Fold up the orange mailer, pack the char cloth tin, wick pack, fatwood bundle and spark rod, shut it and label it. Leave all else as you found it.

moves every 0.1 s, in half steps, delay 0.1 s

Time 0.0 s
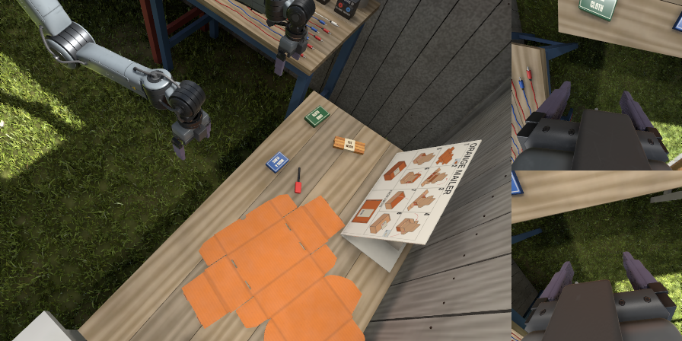C562 R476712380500600500436500423094e396663423 L551709466500600500436500423094e476662515

hold
B500497500
B500488500
B501476500
B501464499
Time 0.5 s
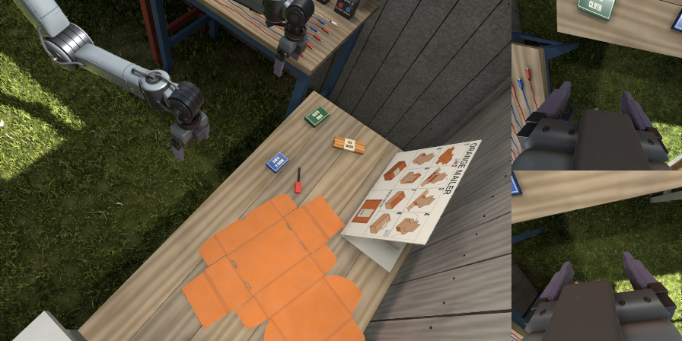C562 R474712378500600500436500423094e395663421 L550709464500600500436500423094e474662513

B501454499
B501447499
B501442500
B501439500
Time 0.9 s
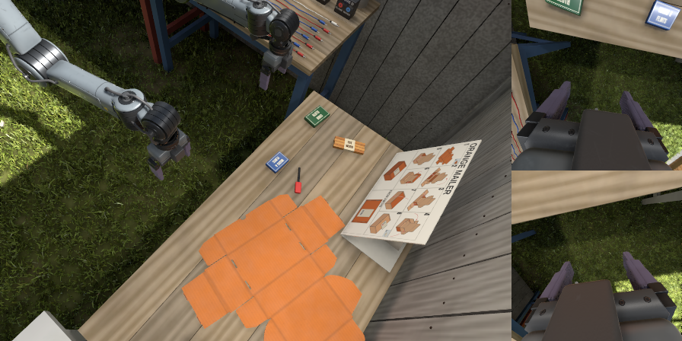C562 R460712360500600500436500423094e383663406 L536709446500600500436500423094e462662498

B501437499
B501439499
B501443499
B501449499
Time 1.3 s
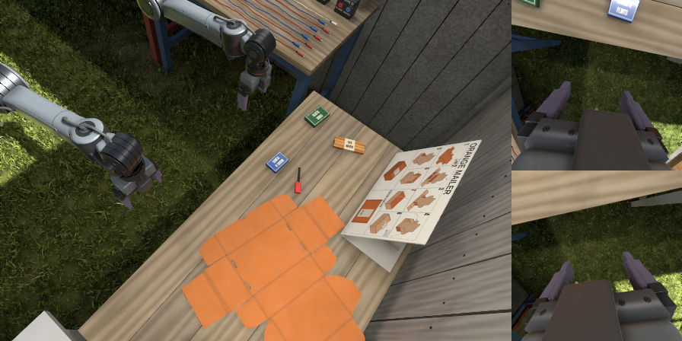C562 R442711338500600500436500423094e365663385 L518709424500600500436500423094e445662476

B501457500
B501467500
B501478500
B500489500
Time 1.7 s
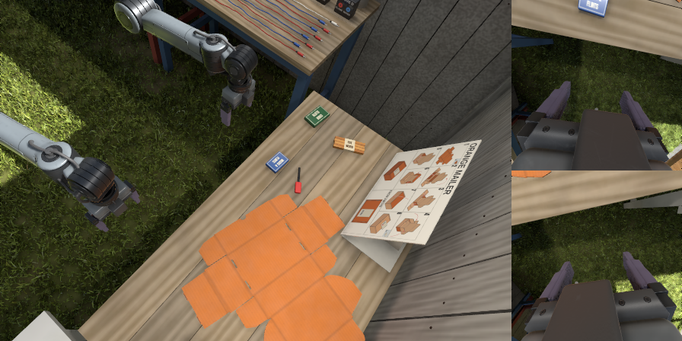C562 R431711324500600500436500423094e353663369 L507709409500600500436500423094e433662461

hold
hold
hold
hold
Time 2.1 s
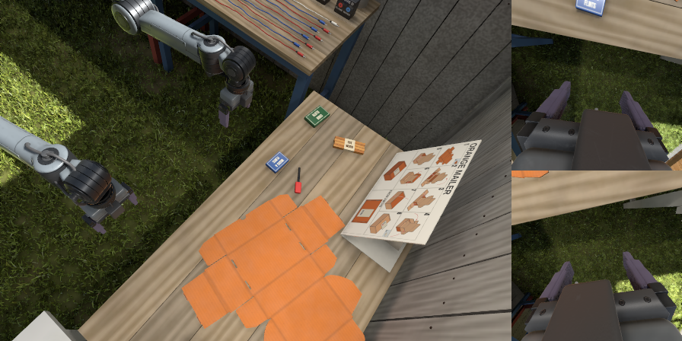C562 R431712324500600500436500423094e351663367 L506709409500600500436500423094e431662459

hold
hold
hold
R504498499
R519494497496500497500
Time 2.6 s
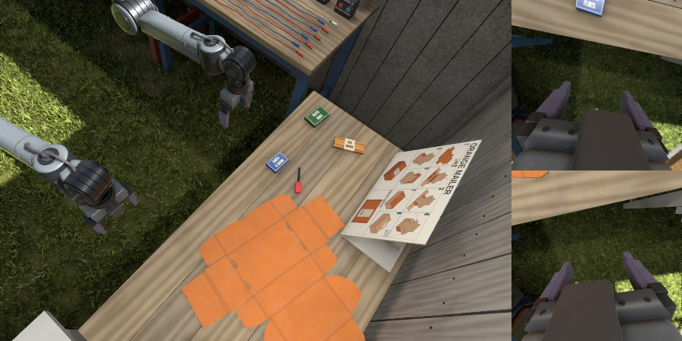C562 R430712323500600500436500423094e351663367 L506709409500600500436500423094e431662458

R542488492489498492500
R565478487484496487500
R585470486480496483500
R605462487475494478500
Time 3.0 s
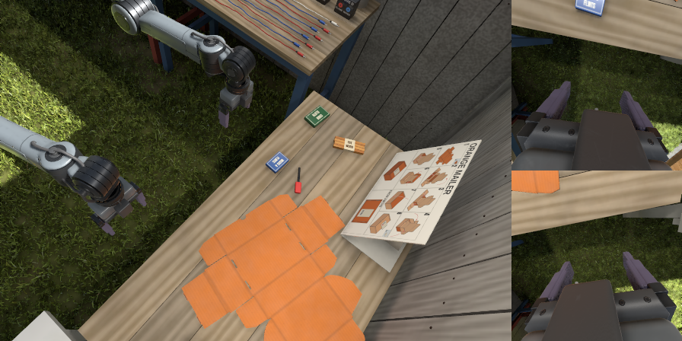C562 R439709322505600493437498422094e354661364 L506709409500600500436500423094e431662458

R617454489473494476500e540470449
R625448490472492472500e543462442
R627444491474490468500e543456442
R622446496477488466500e543448440
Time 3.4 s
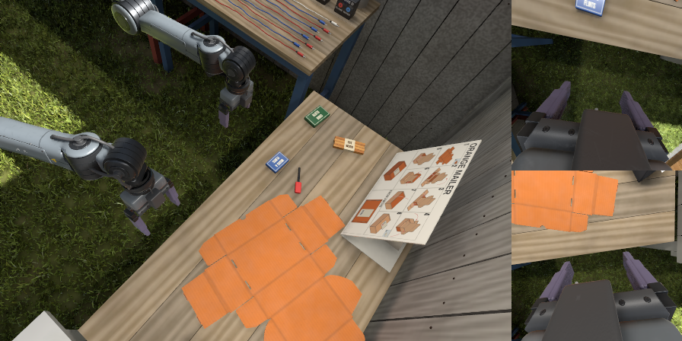C562 R464699319524593474440493420094e363655353 L506709409500600500436500423094e431662459

R612452495481486467500e541442439
R597458488484486471500e539436439
R578464479487488476500e535432441
R560470464493490479500e531428442
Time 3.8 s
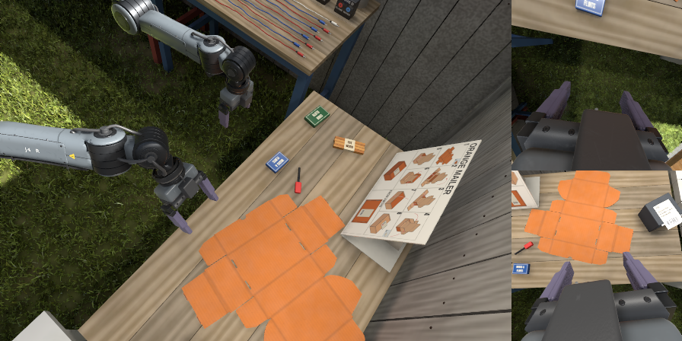C562 R489688318547580463446493416094e373642340 L506709409500600500436500423094e431662459

R542474450496492483500e524426447
R524476435500494490500e520424450
R509478427501498494500e517426456
R498478421503502496500e510434463
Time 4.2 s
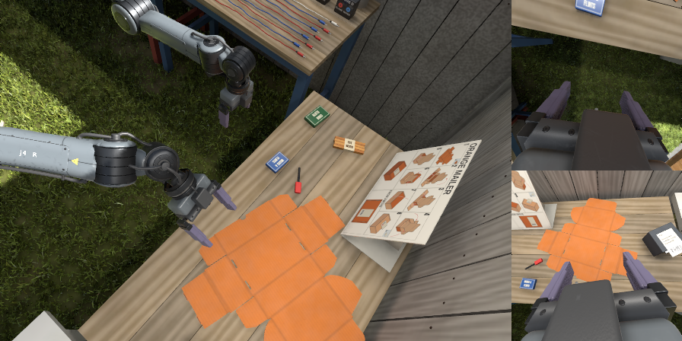C562 R499682307559572463450496413094e380625328 L506709409500600500436500423094e431662458

R490476422504504499500e506442471
R485474425504506499500e504448474
R485476435502508498500e503456480
R485482449502506500500e502466486
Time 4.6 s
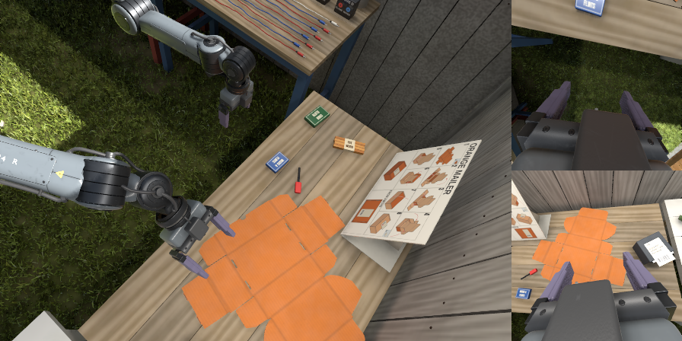C562 R498677290559571463448499415094e381612321 L506709409500600500436500423094e431662458

R490488470502504500500
R496494487
hold
hold
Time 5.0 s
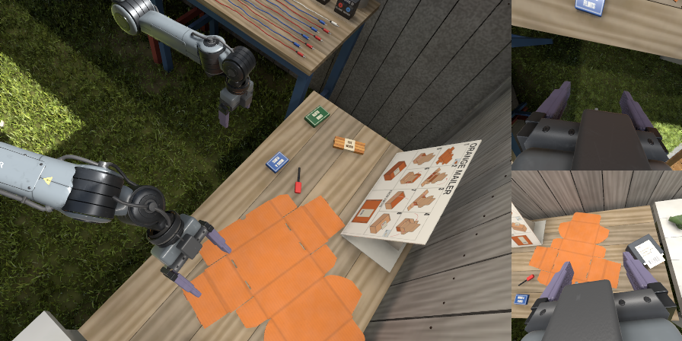C562 R495674282558572461445500417094e381607319 L506709409500600500436500423094e431662458

R500500500
hold
L502500498
L506496487499500496500
L515488468498502490500
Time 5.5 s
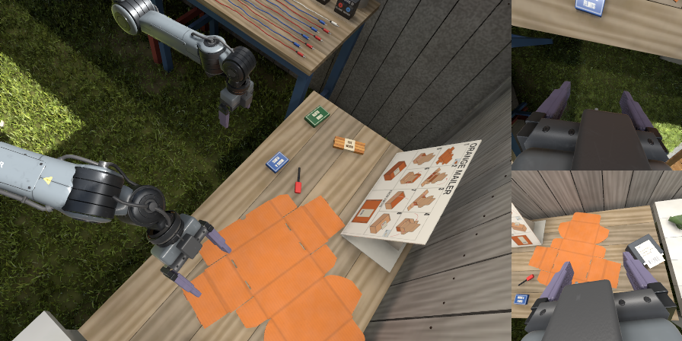C562 R495674282558572461445500417094e381607319 L507709408500600500436500423094e431662458

L524480447496502485500
L533472426495502479500
L538464409494504473500
L538454392488504470500
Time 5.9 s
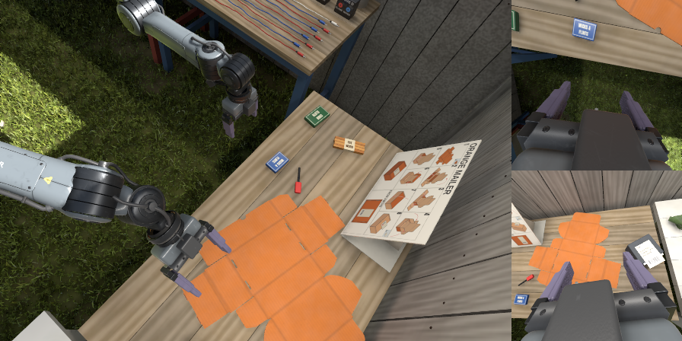C562 R495674282558572461445500417094e381607319 L513704395514599497435507424094e436660456

L536446378485506467500e544472474
L534440368481508465500e552466475
L528438365477508466500e553460472
L516438363474510468500e553456472
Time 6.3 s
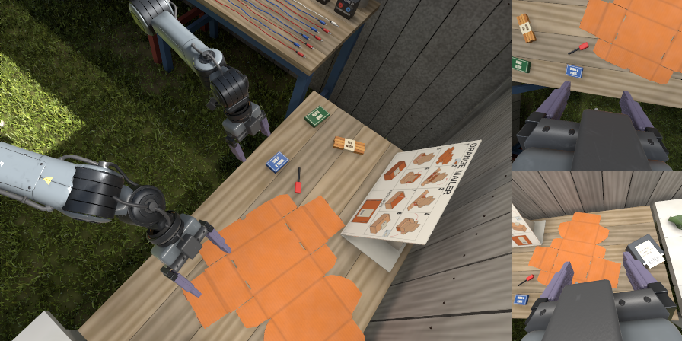C562 R495674282558572461445500417094e381607319 L521692367538591485434515426094e446653450

L510440368474512472500e554450474
L504446379473514476500e553446473
L501456397475516480500e550444479
L501468415476516486500e549442483
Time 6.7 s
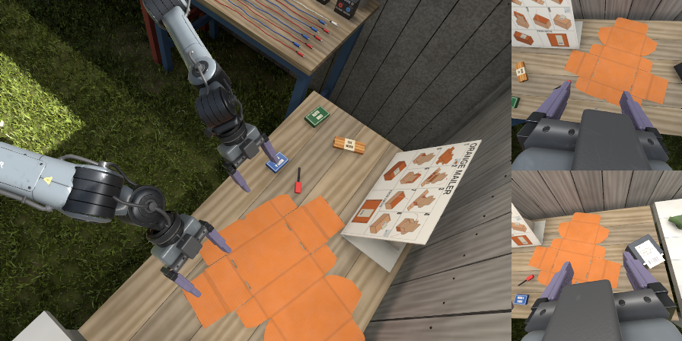C562 R495674282558572461445500417094e381607319 L523680339554576464431516429094e458642443

L506478434479514493500e549438485
L513488455484512498500e546436487
L522494477490508502500e540438492
L531498497493504507500e535440493
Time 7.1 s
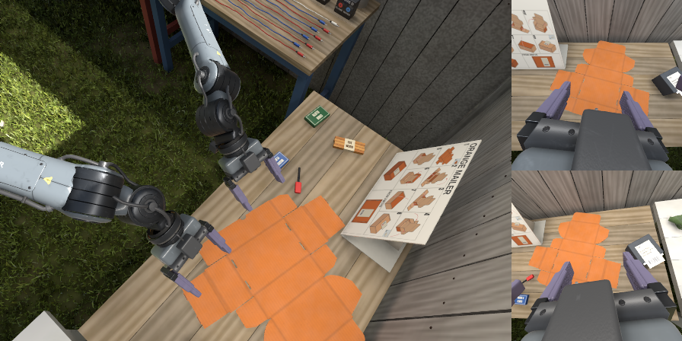C562 R495674282558572461445500417094e381607319 L525675326554568450426510434094e469628439

L539500510495502507500e533444497
L543500521497500508500e528448500
L544498529499496510500e524450502
L542496531501494508500e518458501
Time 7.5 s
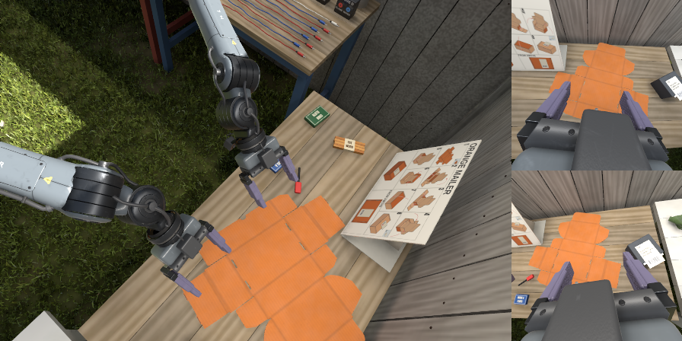C562 R495674282558572461445500417094e381607319 L534675329550569447425504434094e476616438

L538496530501494506500e514468500
L531496525501494506500e510474500
L522496517501496504500e506482499
L511496510502498502500
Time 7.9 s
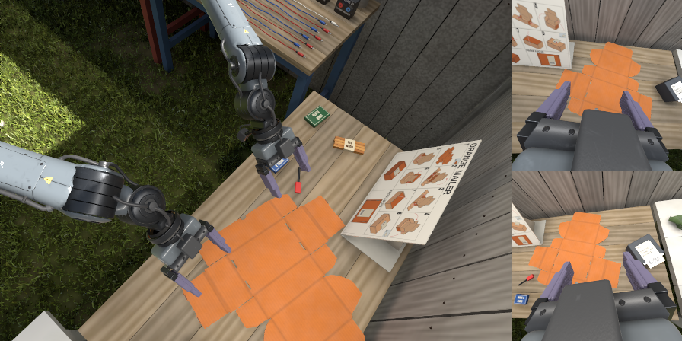C562 R495674282558572461445500417094e381607319 L542674335549571450428500430094e479608439

hold
L500500500
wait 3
R500506500 L500506500
R500516500e502514500 L500516500e500516500
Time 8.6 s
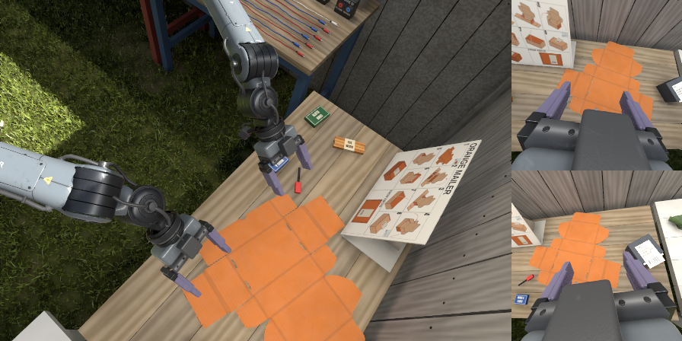C562 R495674282558572461445500417094e381607319 L542674336549572450429500430094e480607439

R500526500e502524500 L498524500e502526502
R500532502e500532500 L498532500e502534502
R500536500e500538500 L502536500e500538500
R500546500e502544502 L500546500e498542498
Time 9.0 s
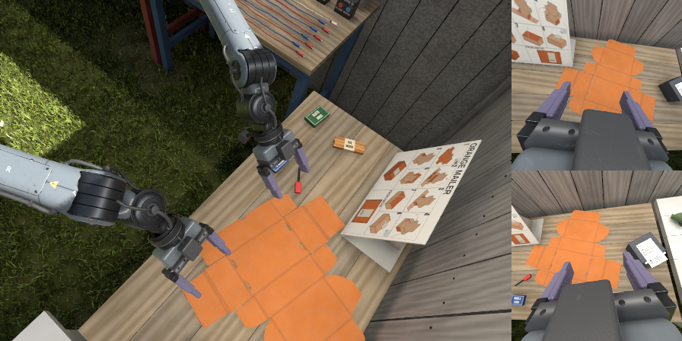C562 R495679282558572461445500417094e382612319 L542679336549572450428500430094e480612439

R500552500e503546505 L500552500e496544497
R500546500e502542502 L500546500e498542498
R500538500e500538500 L500538500e500540500
R500536500e500538500 L500536498e500538500
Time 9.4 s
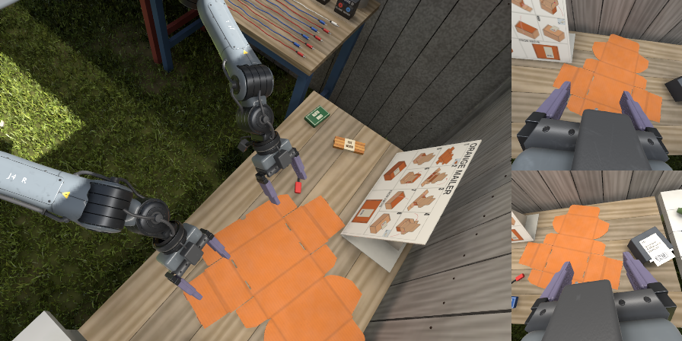C562 R495690282558572461445500417094e382622320 L542690336549572451429500430094e479622438

R500536500e500538500 L500538500e500536500
R500534500e500536500 L498536500e502536502
R500536500e502538500 L500538500e502538502
R500538500e500540500 L500538500e500540500
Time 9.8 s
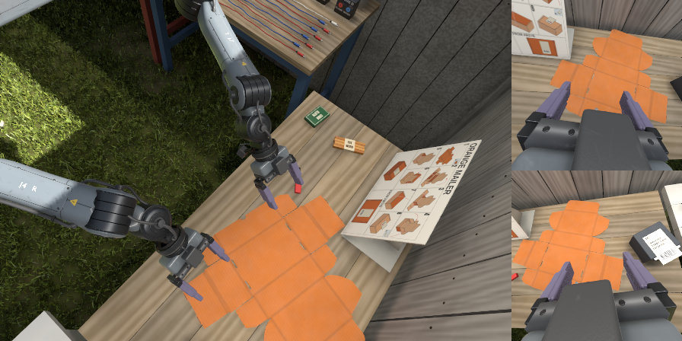C562 R495698282558572461445500417094e382630320 L542698336549572450428500430094e479630438

R500538500e502538500 L500538500e500538500
R500540500e502538500 L500540500e500538500
R500540500e500540500 L500540500e500540500
R500538500e500538500 L498536500e500538502
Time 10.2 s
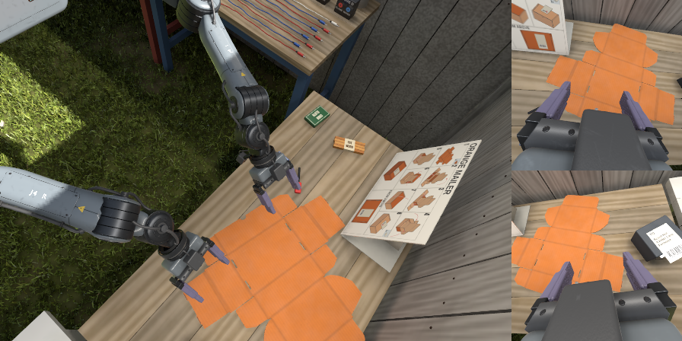C562 R495707282558572461445500417094e382639320 L543707336549572450428500430094e479639438

R500534500e500536500 L500536500e502536500
R500538500e500538500 L500538500e500538500
R500538500e502538500 L500538500e500538500
R500536500e500538500 L500536500e502536500
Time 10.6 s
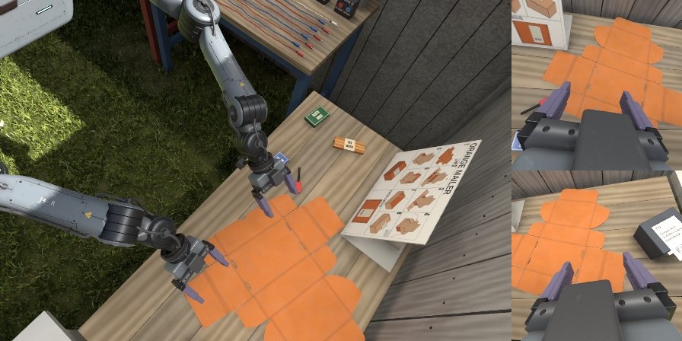C562 R495716282558572461445500417094e382648320 L542716336549572451429500430094e479648438

R500538500e500540500 L500538500e500540500
R500538500e500538500 L500536500e500538500
R500536500e502536500 L500536500e500536500
R500536500e502536500 L500536500e500538500
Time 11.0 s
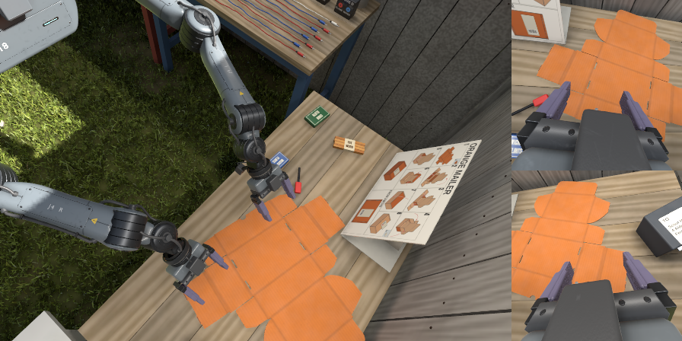C562 R495724282558572461445500417094e382656320 L542724336549572451429500430094e479656438

R500536500e500538500 L500538500e500538500
R500538500e500538500 L500538500e500536500
R500538500e500538500 L500536500e502536500
R500534500e500536498 L500534500e502536502
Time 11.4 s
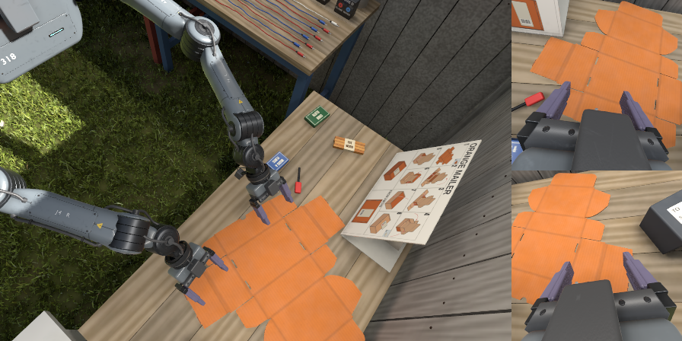C562 R495733282558572461445500417094e382665320 L542733336549572450428500430094e479664438

R500526500e499534496 L500528500e504534503
R500520500e498526498 L500520500e504526503
R500512500e500514500 L502510500e502514500
hold
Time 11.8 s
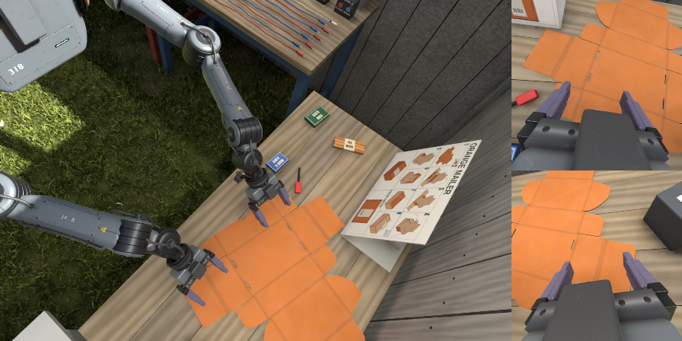C562 R495739282558572461445500417094e382672319 L542739336549572450428500430094e480672439

hold
hold
hold
R498508500500500500482 L498510500500500500482
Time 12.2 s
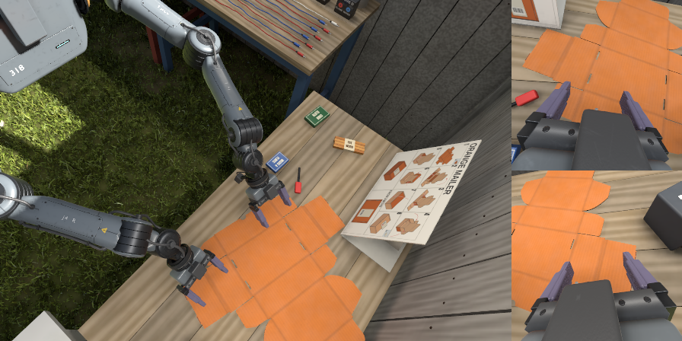C562 R496739282558572461445500417094e382672319 L543739336549572450428500430094e480672439

R498516500500500500464 L498516500500500500464
R498520500 L498518500
R500518500500500502460 L498518500500500500460
R500516500500500500460 L498518500500500500460
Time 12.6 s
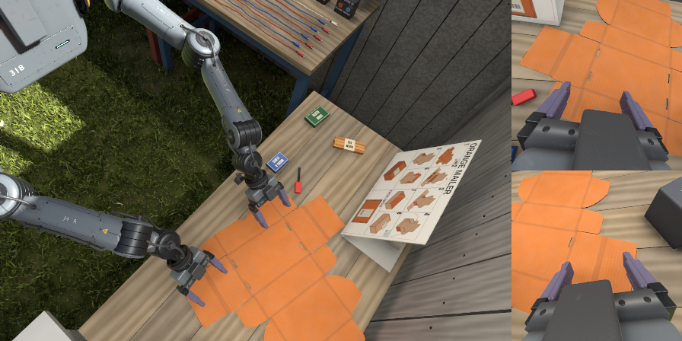C562 R495742282558572461445500417094e382674320 L542742336549572451429500430089e479673438

R500516502500500500460 L500518500500500500460
R496518499500500500460 L500518500500500500461
R500518500500500500460 L498518500500500500463
R498520500500500500460 L500518500
